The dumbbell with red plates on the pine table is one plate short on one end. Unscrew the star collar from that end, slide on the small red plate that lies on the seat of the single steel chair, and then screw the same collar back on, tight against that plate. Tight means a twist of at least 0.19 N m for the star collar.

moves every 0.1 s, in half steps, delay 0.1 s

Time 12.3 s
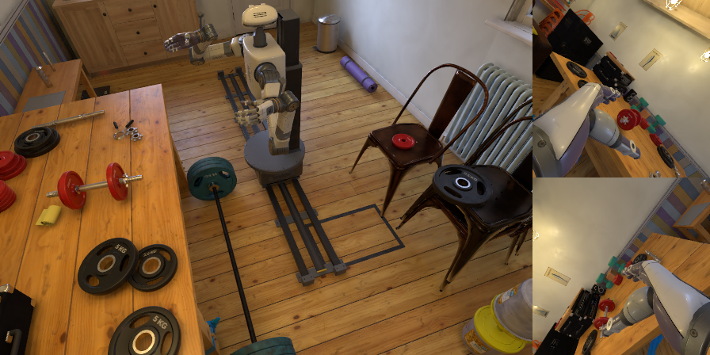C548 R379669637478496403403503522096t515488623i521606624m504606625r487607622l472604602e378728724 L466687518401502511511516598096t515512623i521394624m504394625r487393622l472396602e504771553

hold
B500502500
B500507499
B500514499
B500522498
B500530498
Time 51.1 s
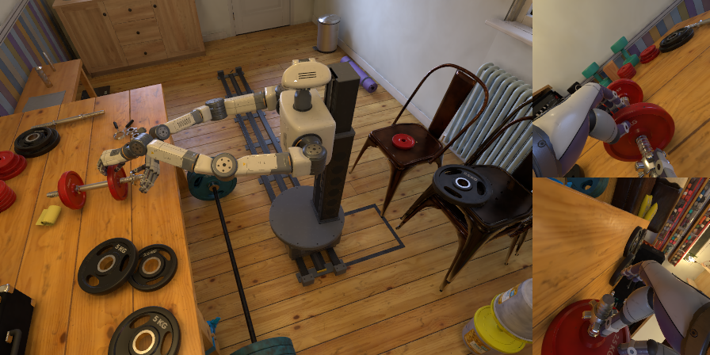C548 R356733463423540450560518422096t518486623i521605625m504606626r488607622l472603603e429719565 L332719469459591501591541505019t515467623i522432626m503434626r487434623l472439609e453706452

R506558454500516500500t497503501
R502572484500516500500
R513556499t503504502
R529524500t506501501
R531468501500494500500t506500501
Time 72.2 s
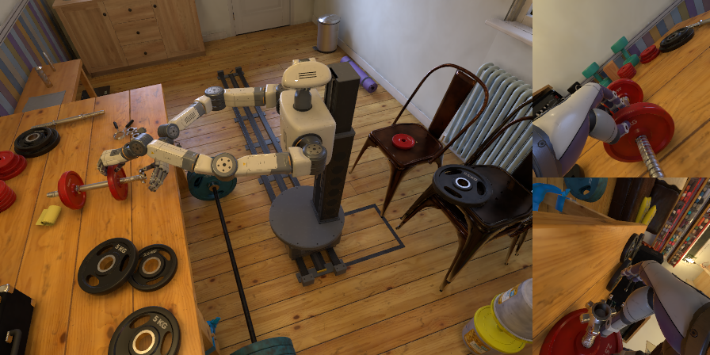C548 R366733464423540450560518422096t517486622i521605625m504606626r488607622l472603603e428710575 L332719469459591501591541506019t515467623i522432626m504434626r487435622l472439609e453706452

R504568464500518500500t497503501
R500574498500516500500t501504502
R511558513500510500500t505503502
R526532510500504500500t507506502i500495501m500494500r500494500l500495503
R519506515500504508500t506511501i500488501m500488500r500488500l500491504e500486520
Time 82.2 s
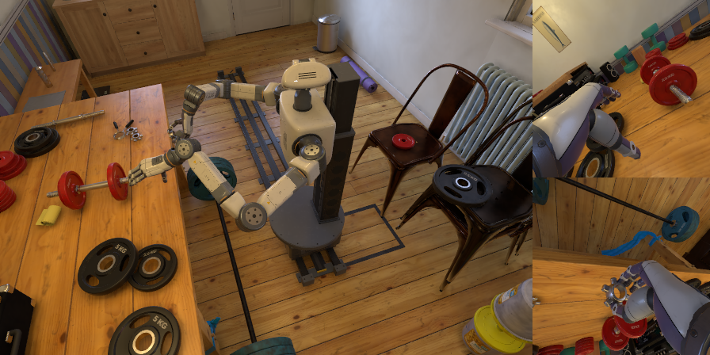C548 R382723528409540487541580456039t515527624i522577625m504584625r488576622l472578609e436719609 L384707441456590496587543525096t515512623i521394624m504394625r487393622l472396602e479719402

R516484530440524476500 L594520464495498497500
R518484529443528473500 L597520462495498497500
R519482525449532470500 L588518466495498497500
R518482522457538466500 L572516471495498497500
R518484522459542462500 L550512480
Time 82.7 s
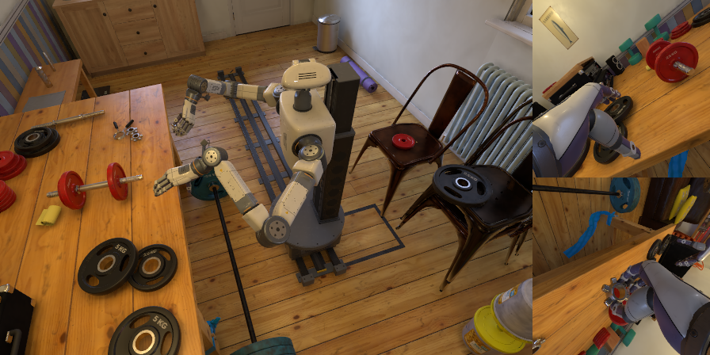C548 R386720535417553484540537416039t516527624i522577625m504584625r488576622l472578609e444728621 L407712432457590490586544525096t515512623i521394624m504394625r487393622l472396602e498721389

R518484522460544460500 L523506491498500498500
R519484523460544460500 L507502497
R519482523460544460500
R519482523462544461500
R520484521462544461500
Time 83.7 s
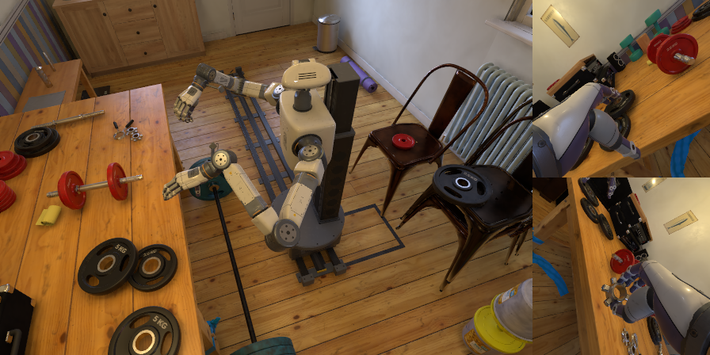C548 R397713546457589482467466412039t515527624i522577625m504584625r488576622l472578609e454730632 L414714429459590489587543525096t515512623i521394624m504394625r487393622l472396602e504721386

R514490518470532469500
R510494512480522479500
R505496507490512490500
hold
hold
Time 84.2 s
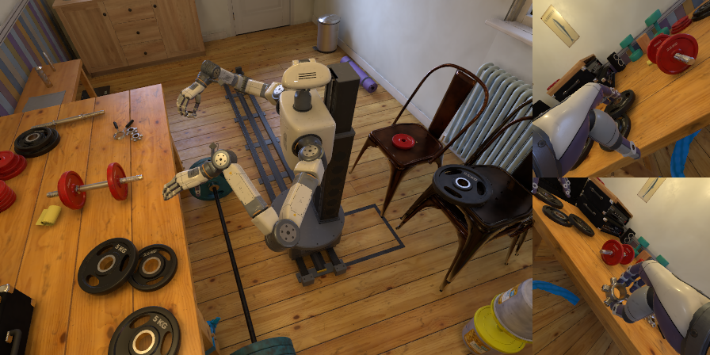C548 R401711550472591470438459433039t515527624i522577625m504584625r488576622l472578609e458730636 L414714429459590489587543525096t515512623i521394624m504394625r487393622l472396602e504721386

Rt503531488i496485497
hold
B500500502
B500500506
Ri498486497 B500499511
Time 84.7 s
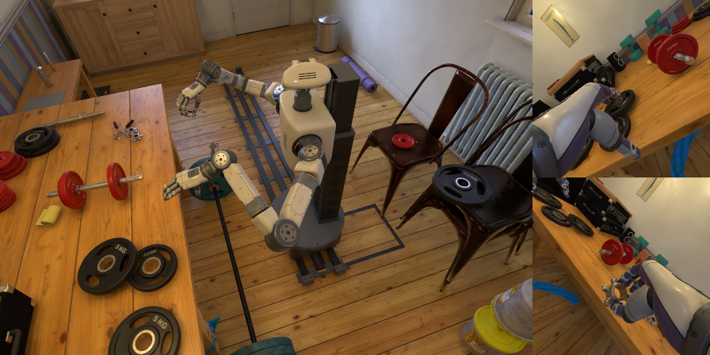C548 R401711549472591470438459433039t515526624i520577625m504584625r488576622l472578609e458730636 L414714429459590489587543525096t515512623i521394624m504394625r487393622l472396602e504721386

B500499516
B500499520
B500499525
B501498529
B501498534
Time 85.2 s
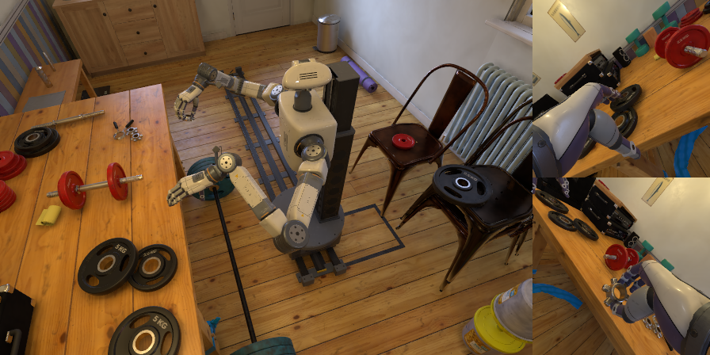C548 R400711541474591468443459429039t515526624i520577625m504584625r488576622l472578609e451730631 L420714422460590486585543530096t515512623i521394624m504394625r487393622l472396602e513721384

B500497538
B499497542
B499496546
B500496550
B500495554
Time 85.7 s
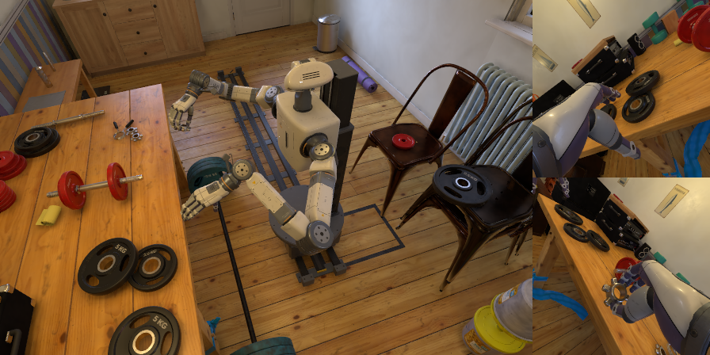C548 R398711522479591465453459421039t515526624i520577625m504584625r488576622l472578609e436730618 L436714407462590480580543542096t515512623i521394624m504394625r487393622l472396602e533721383

B499495558
B499494561
B499493564
B498493568
R500500500 B497492570
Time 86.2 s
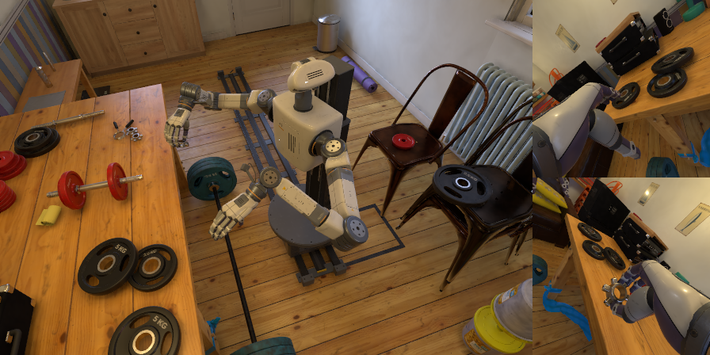C548 R401711494487591461471459413039t515526624i520577625m504584625r488576622l472578609e417730596 L462714390467590473569543558096t515512623i521394624m504394625r487393622l472396602e562721387

B497491573
B496490577
B495491579
B494490581
B493490582
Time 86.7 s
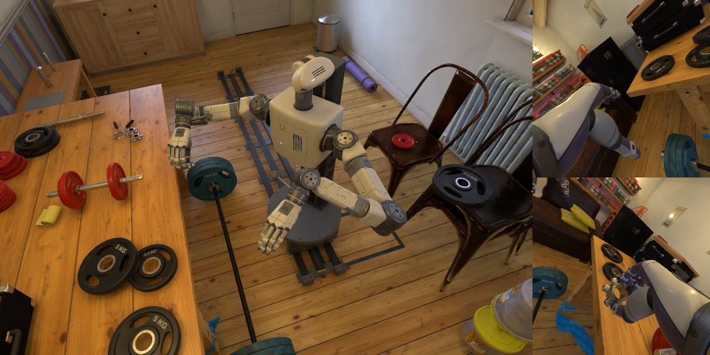C548 R413711462498591460495459409039t515526624i520577625m504584625r488576622l472578609e402730565 L500714378476590465551543575096t515512623i521394624m504394625r487393622l472396602e598721403

B491490584
Rt502531488i498487498m502478494 B491489587
B490489587
B489490589
B488491589
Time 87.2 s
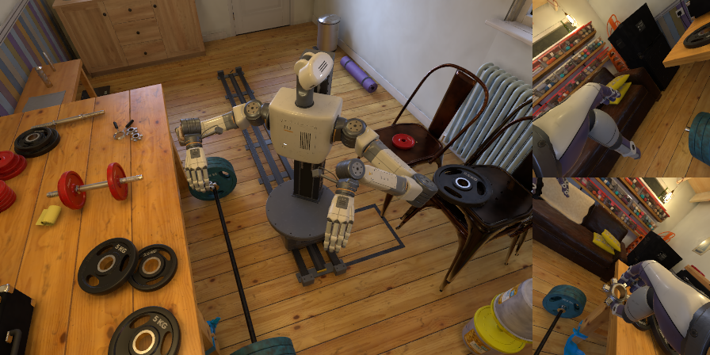C548 R439711434511591461524460412039t515526624i520577625m504584625r488576622l472578609e396730529 L547714381487590459526543587096t515512623i521394624m504394625r487393622l472396602e632721434

B487492589
B486492591
B486492591
B485494591
B485495590
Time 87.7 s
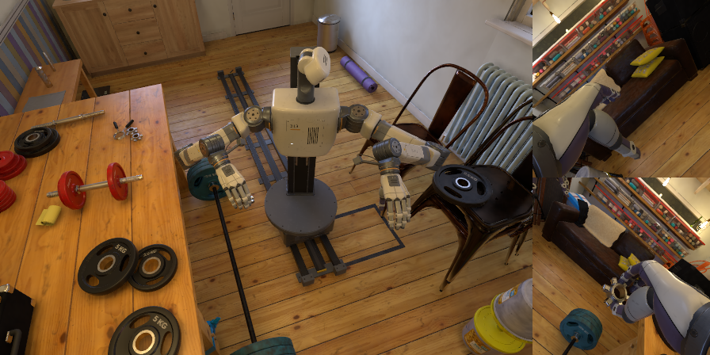C548 R476711416523591466551460424039t515526624i520577625m504584625r488576622l472578609e405730491 L596714400501590457496543590096t515512623i521394624m504394625r487393622l472396602e659721478

B485496590
B486497588
B486498588
B486499586
B486500585
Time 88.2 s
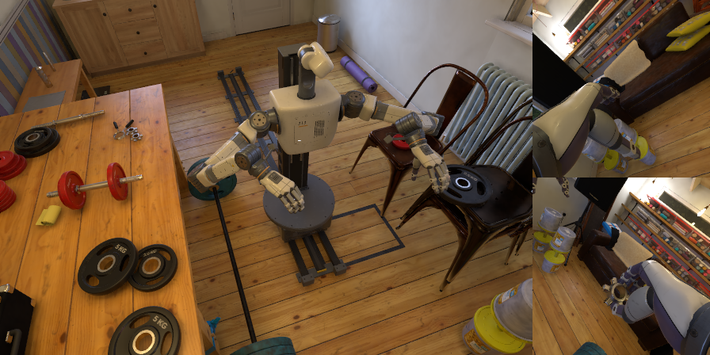C548 R519711411532591476573459445039t515526624i520577625m504584625r488576622l472578609e427730460 L637714435515590460467543584096t515512623i521394624m504394625r487393622l472396602e672721529

B487501584
B488501580
Rt501530488 B489502578
B490503577
B491503575
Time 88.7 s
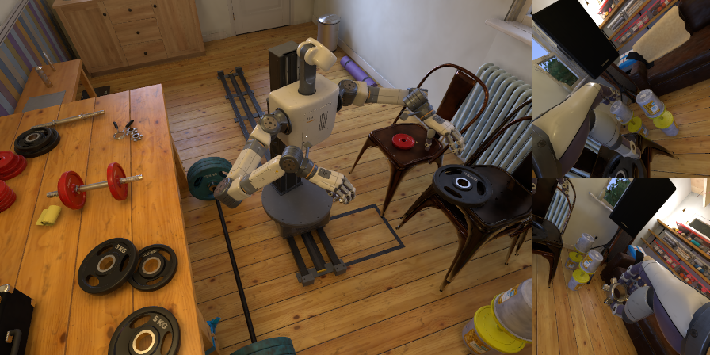C548 R560711420538591486586459469039t515526624i520577625m504584625r488576622l472578609e458730440 L666714478526590466444543571096t515512623i521394624m504394625r487393622l472396602e671721578

B492503571
B493503567
B494503564
B494503562
B495503558
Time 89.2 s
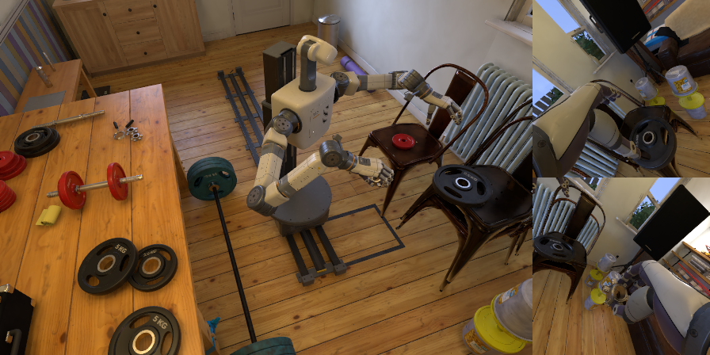C548 R593711437540591496591459492039t514526624i520577625m504584625r488576622l472578609e490730429 L681714520534590474428543554096t515512623i521394624m504394625r487393622l472396602e660721618

B496503554
B497502550
B497502547
B498502542
B498502538
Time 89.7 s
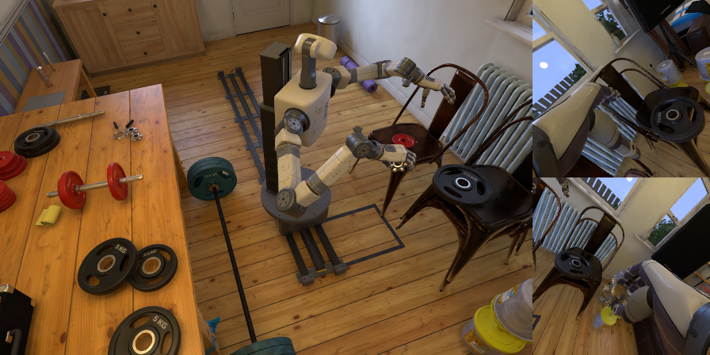C548 R616711454540591504591459510039t514526624i520577625m504584625r488576622l472578609e516730427 L686714553538590481418543539096t515512623i521394624m504394625r487393622l472396602e647721645

B498502534
Rt503531489 B498502530
B499501525
B499500520
B500500516
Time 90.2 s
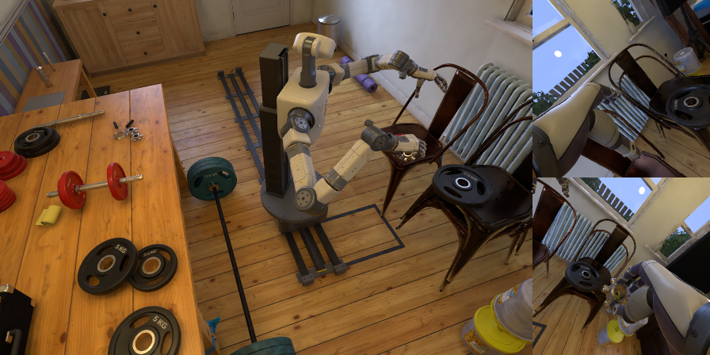C548 R629711467540591509589459520039t514526624i520577625m504584625r488576622l472578609e533730428 L686714573540590486414543529096t515512623i521394624m504394625r487393622l472396602e636721660

B500501512
B500501507
hold
hold
hold
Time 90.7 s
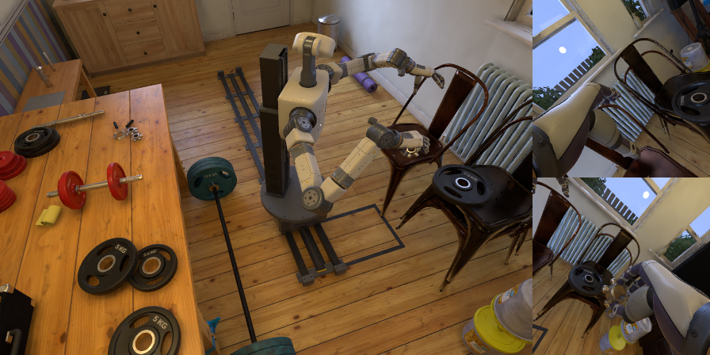C548 R633711471539591510588459524040t514526624i520576625m504584625r488576622l472578609e538730428 L686714579541590487413543526096t515512623i521394624m504394625r487393622l472396602e633721664

hold
hold
L500524510500496500500
Rt504532488m502479494 L498550520500490502500
L497580530500486502500
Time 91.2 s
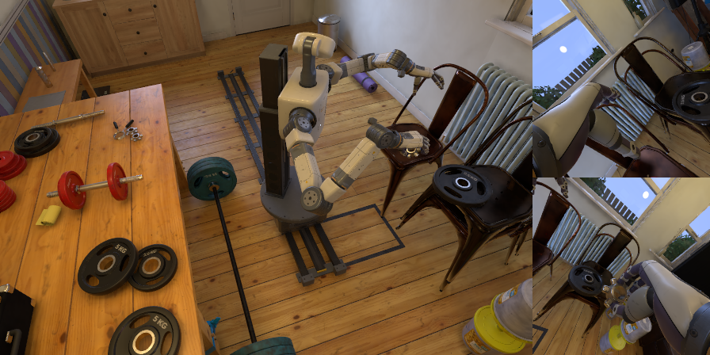C548 R632711471539591511588459524040t514526624i520576625m504584625r488576622l472578609e538730428 L686717580541590488413543524096t515512623i521394624m504394625r487393622l472396602e632722665

L498596536500484502500
L497604538502482502500
L497604540501482504500
L497604540501480504500
L497602540500482502500e467514527
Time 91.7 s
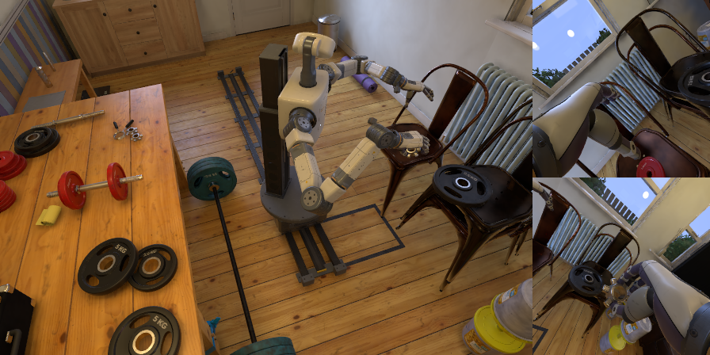C548 R632711471539591511588459524039t515526624i520576625m504583625r488576622l472578609e538730428 L685741590540592494409540511096t515512623i521394624m504394625r487393622l472396602e624729673

L497604538500482502500e470514524
L497604540501482504500e473518521
L497604540501482504500e479520512
L497604540501480504500
L497602538500480502500
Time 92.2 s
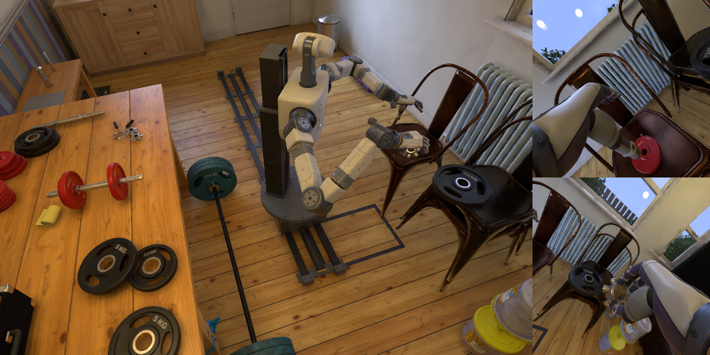C548 R632711471539591510588459524039t515526624i520576625m504583625r488576622l472578609e538730428 L685767600538593501408538496096t515512623i521394624m504394625r487393622l472396602e617733678

L497602538500482502500
L497604540500482502500
L497604540501482504500
L497604540501482504500e492530492
L499600539502482502500e494528490
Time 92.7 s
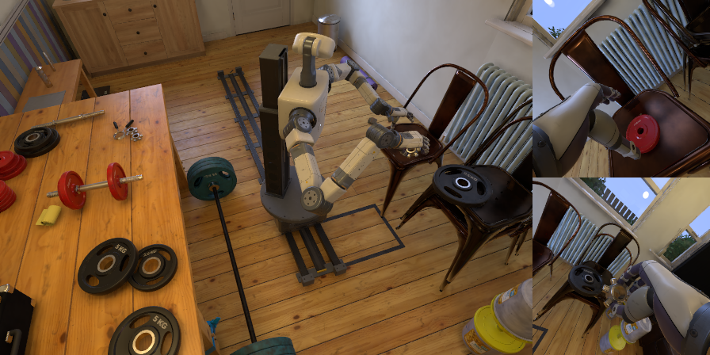C548 R632711471539591510588459524039t515526624i520576625m504583625r488576622l472578609e538730428 L684793610535594506408535481096t515512623i521394624m504394625r487393622l472396602e613740679

L499588533500484502500
L499568524500488502500
L497540514
hold
L500500502500498500500
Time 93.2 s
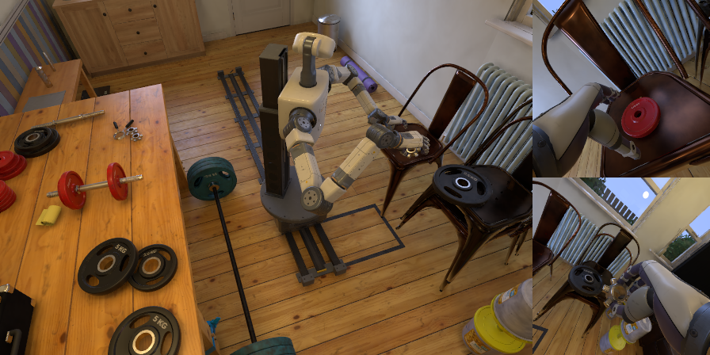C548 R632711471539591510588459524039t515526624i520576625m504583625r488576622l472578609e538730428 L683810617533594510410534472096t515512623i521394624m504394625r487393622l472396602e611746677

hold
hold
L520504504
L539512511
L559518519
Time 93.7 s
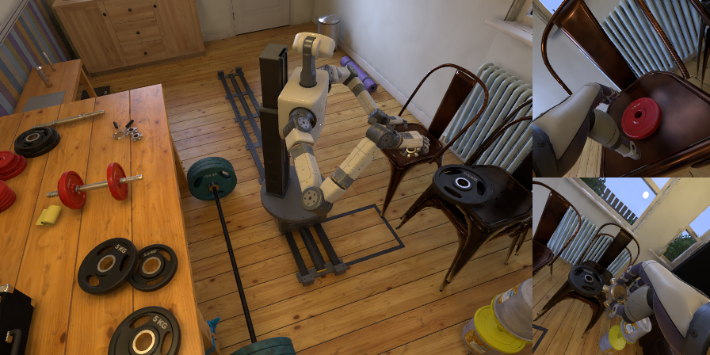C548 R632711471539591510588459524039t515526624i520576625m504583625r488576622l472578609e538730428 L686811618532594510410534472096t515512623i521394624m504394625r487393622l472396602e611747677

L570522524500498500500
L578522528
L578522526500498498500
L578524526500498498500e523510470
L575524523
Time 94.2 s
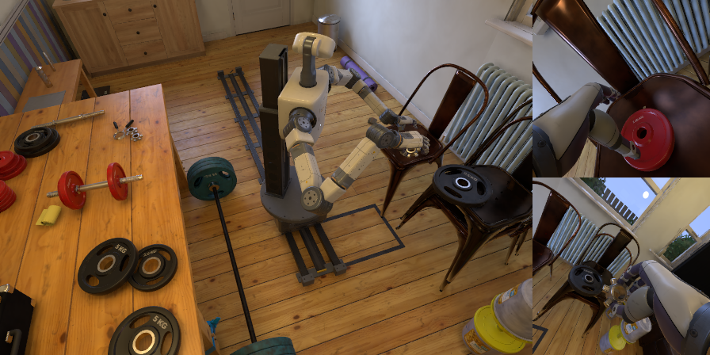C548 R632711471539591510588459524039t515526624i520576625m504583625r488576622l472578609e538730428 L704817624532594511411534470096t515512623i521394624m504394625r487393622l472396602e615749672

L563528522500498500500
L542532516
L521532507
L508530502
L500528500
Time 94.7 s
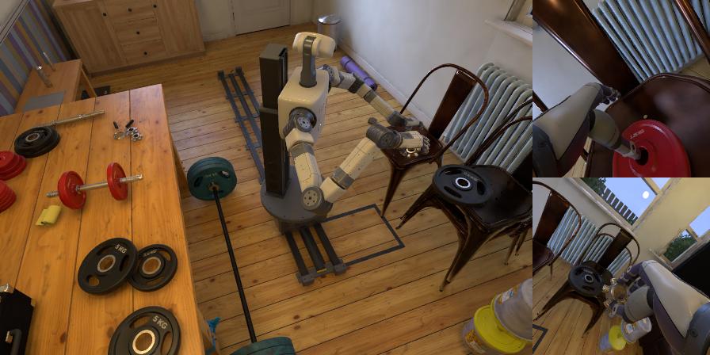C548 R632711471539591510588459524039t515526624i520576625m504583625r488576622l472578609e538730428 L715824627532594511411534470096t515512623i521394624m504394625r487393622l472396602e619753665

L500526500
L498520500
L498514500
L492508498
L485504495
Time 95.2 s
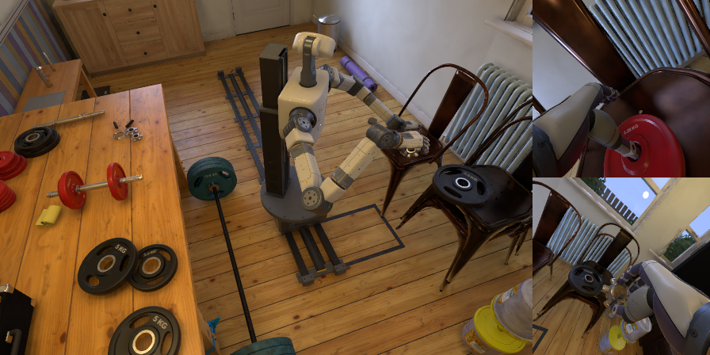C548 R632711471539591510588459524039t515526624i520576625m504583625r488576622l472578609e538730428 L715829628532594511411534470096t515512623i521394624m504394625r487393622l472396602e619756662

L471500491
L460500485
L443500479500500500500t501507498
L432502474t501511497e485496521
L428504474t501514496
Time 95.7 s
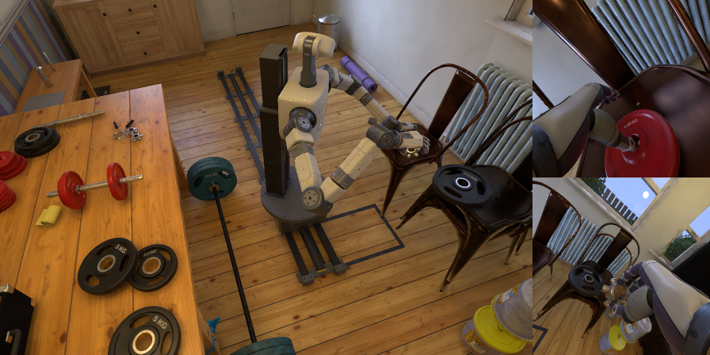C548 R633711471539591511588459524039t515526624i520576625m504583625r488576622l472578609e538730428 L706829625533594511412535469094t515502625i521394624m504394625r487393622l472396602e616756665

L432504476t501516495
L437504478t501515495
L445502481t500514495
L454500484t500513495
L464502488
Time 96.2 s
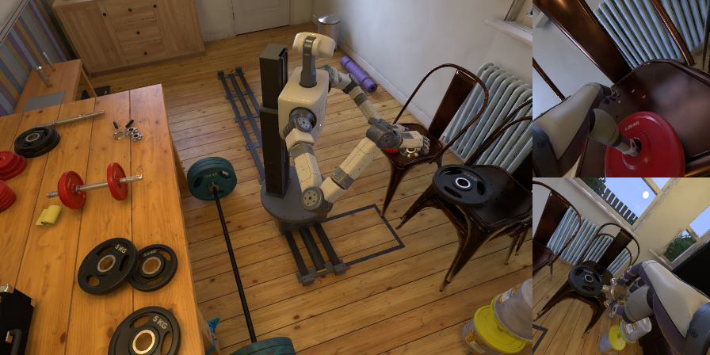C548 R633711471539591510588459524039t515526624i520576625m504583625r488576622l472578609e538730428 L692829620533594511412535469096t516511623i521394624m504394625r487393622l472396602e612756669

L472502489
L477500493
L487498495t499508496
L497492497
L500480498t499507497
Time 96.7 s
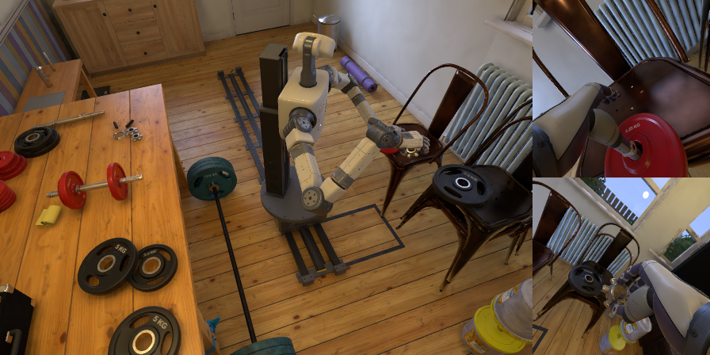C548 R633711471539591510588459524039t515525624i520576625m504583625r488576622l472578609e538730428 L687829618533594511411535469096t516516622i521394624m504394625r487393622l472396602e611757670

L495468497500500500500t499494502i500505501m500505500r500505500l500503502
L477462493504500493500t500490503
L464464488505500485500i500506500m500506500r500505500
L469478491505500487500t500493502i500502500m500501500r500503500l500503502
Lt500490503i500505501m500502500
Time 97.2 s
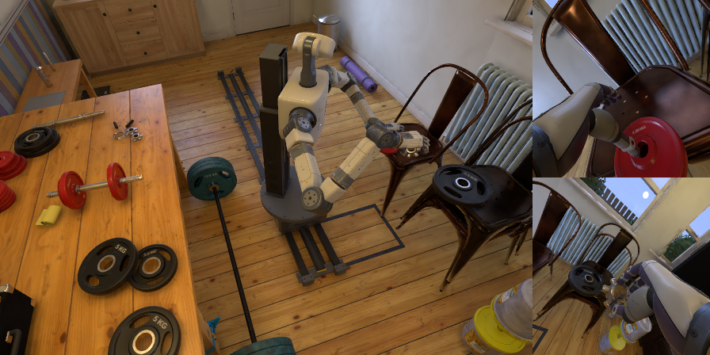C548 R632711471539591511588459524039t515525624i520576625m504583625r488576622l472578609e538730428 L683821616539591513414541470094t515509624i520401625m504399625r487399622l472399604e610755672

Lt500497500i501500500m500502500
L502500500t500495501i500504501m500503500r500501500
Ri499488498m501480495 Lt500488501i500508501m500505500
L495500497501500496500t500494499i500511500m500512500r500511500l500508503
L483502492502500492500t500494498m500512500r500512500e501504496
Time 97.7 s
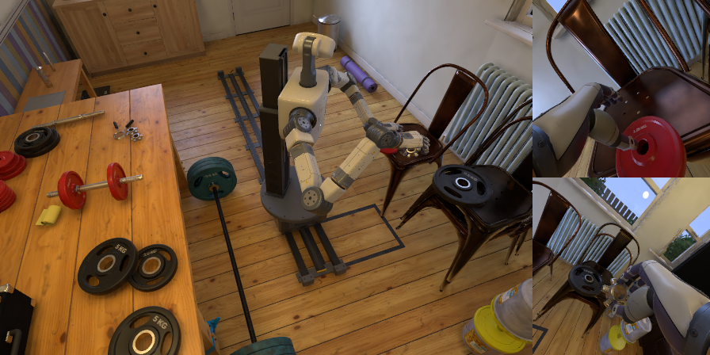C548 R632711471539591510588459524039t515526624i521576625m504583625r488576622l472578609e538730428 L682821616540591514414542470075t515496626i521408626m504404625r487401622l472401605e609755672

L468504487505500487500t500498498i500507499m500512500r500511500l501507503
L458502484506500481500t500492499i500510499m500512500r500512500l501513502
L451504483507500477500t500488500i500511500m500512500r500512500l500515501
L449504482508500475500t500489500i500505500m500505500r500510500l500512500
Rt502531489 L449504480508500475500t500496500i500504500m500504500l500502499
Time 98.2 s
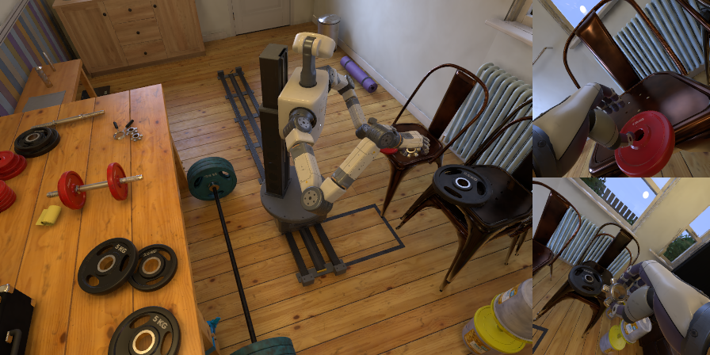C548 R632711471539591510588459524039t515526624i521576625m503583625r488576622l472578609e538730428 L673821613553583518422556473046t515485624i521423625m504424625r487422622l473421609e607759670

L449506480507502477500t500498500l500501500
L451506483507500477500t500497500i500503500
L454508484509500477500t501487498i500507499m500504499
L458516484510500476500t500497500i500502500m500501500
L470526489508500473500t499502500i500498500m500499500
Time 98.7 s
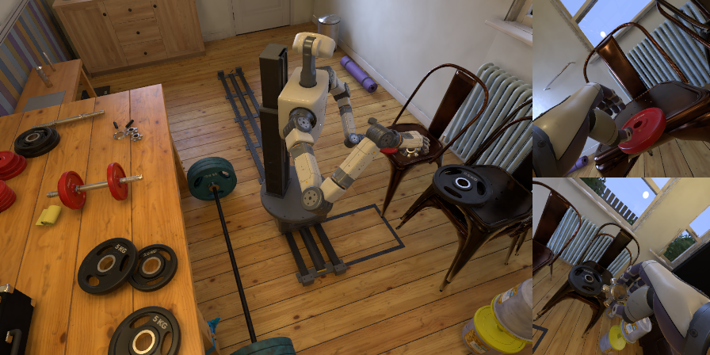C548 R632711471539591510588459524039t515526624i521576625m503583625r488576622l472578609e538730428 L662822608569569523435572478032t516475623i521429625m504428625r487425622l472423609e602768666

L476536490508500473500e471544463
L483540494508500473500e464548461
L483544494510500474500e456550457
L484544496511500472500e455548453
L493538496508500473500e463540453
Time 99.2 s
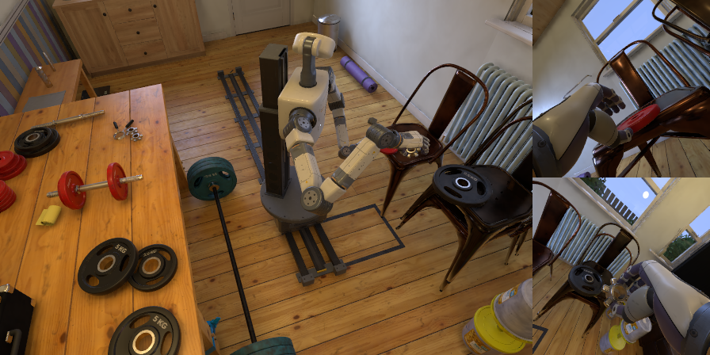C548 R632711471539591510588459524039t515526624i521576625m503583625r488576622l472578609e538730428 L657830607583549528454587484039t515480624i521426625m504426625r487425622l472424609e595779656

L504530501507500479500e476530460
L517522506505500487500e484520470
L526514510504500491500e488512481
L532506511501500494500e494506488
L532502511
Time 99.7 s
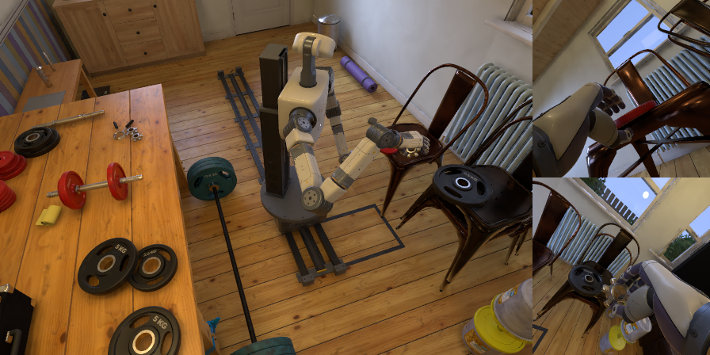C548 R632711471539591510588459524039t515526624i521576625m503583625r488576622l472578609e538730428 L660836608589534530467594489039t515480624i521426625m504426625r487425622l472424609e589786647

L530500511
L529500509
L525500508t500496500i500504500m500504500r500505500l500505500
L521500507
Rt501531488m502479494 L513500505i500504500m500504500r500505500l500505500
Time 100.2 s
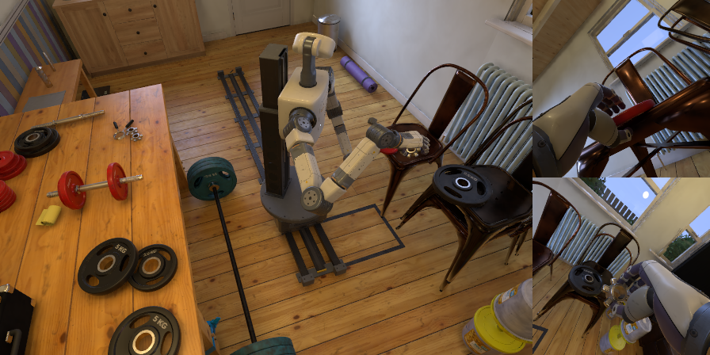C548 R632711471539591510588459524039t515526624i521576625m503583625r488576622l472578609e538730428 L667836610589534530468594489035t515478624i521428625m504428625r487428622l472426609e590786646

Lt500497500i500504500m500504500r500506500l500505500
Lt500497500i500504500m500504500r500505500l500505500
Li500504500m500504500r500506500l500505500
Lt500497500i500504500m500504500r500506500l500505500
Lt500497500i500504500m500504500r500506500l500505500
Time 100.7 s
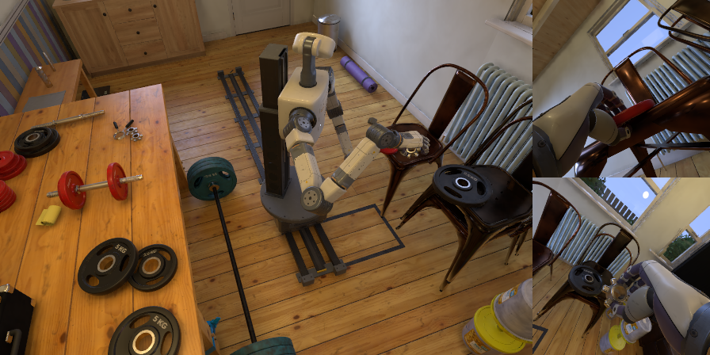C548 R632711471539591510588459524039t514526624i521576625m503583625r488576622l472578609e538730428 L668836611589534530468594489025t515474624i521434625m504434625r487436622l472434609e591786646

Lt500497500i500504500m500504500r500506500l500506500
Lt500497500i500504500m500505500r500503500l500506500
Lt500496500i500504500m500505500r500500499l500506500
Lt500501500i500505500m501500500l501506500
L500498500499500504500t501489497i500505498m500503498r500503499l501499500
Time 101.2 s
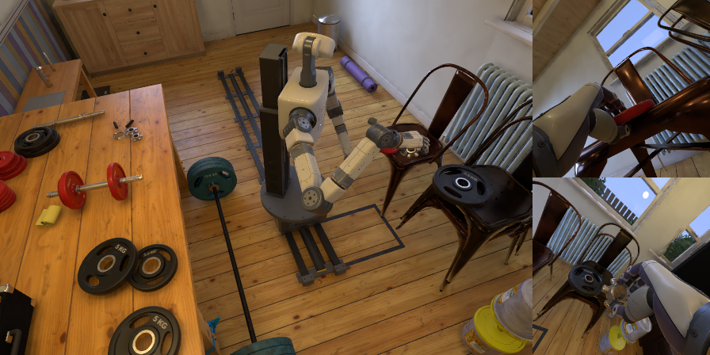C548 R632711471539591510588459524039t514526624i521576625m503583625r488576622l472578609e538730428 L668836611589534530468594489017t515471624i521439626m504439626r487440622l472443609e591786646

L502490500495500511500t502476492i500512496m500506497r501503499
L504482501493500521500t504467486i499516493m500509496r501504499
L506472501489500528500i499516493r501505498
L507468504489500532500t503470487i499517493m501509496
L509466504488500534500
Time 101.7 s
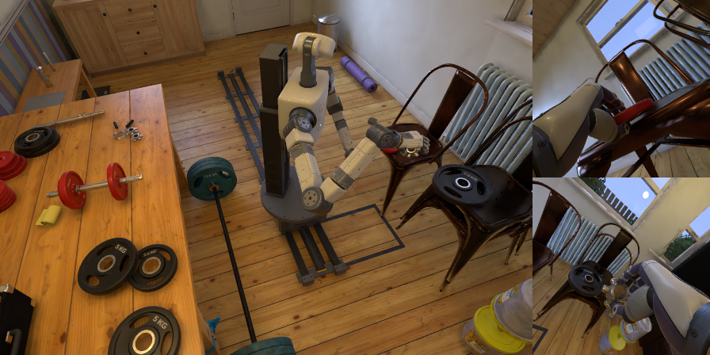C548 R632711471539591511588459524039t514526624i521576625m503583625r488576622l472578609e538730428 L669833611583548529455588485013t516468623i521439625m504439625r488441621l473441609e591783652

L510468502488500534500
L512468503488500536500
L514470503488500536500
L513470505488500536500
L515472505486500534500e521460533
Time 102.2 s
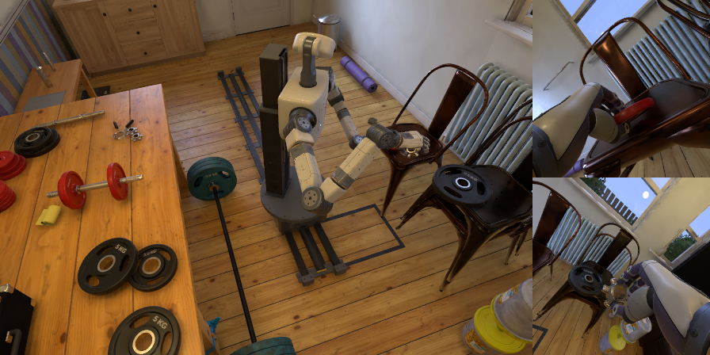C548 R632711471539591511588459524039t514526624i521576625m503583625r488576622l472578609e538730428 L671826612566571523433570477013t516467623i521439625m504439625r488441621l473441609e593775664

L517472506486502536500
L520474504488502536500
L520476504488500536500
L521476507488500536500
L521476507488500536500t502472488
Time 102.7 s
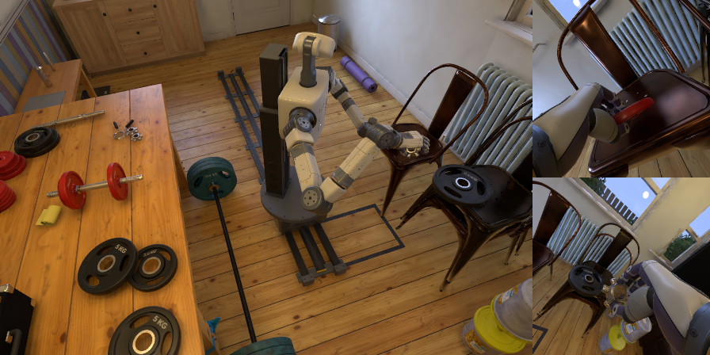C548 R633711471539591510588459524039t514526624i521576625m503583625r488576622l472578609e538730428 L676821613544589515416546471013t516467623i521439625m504439625r488441621l473441609e598766670

L523478507488500536500
L525480508488500536500
L525482508488500536500
L526484510488500536500
L525486508489500532500
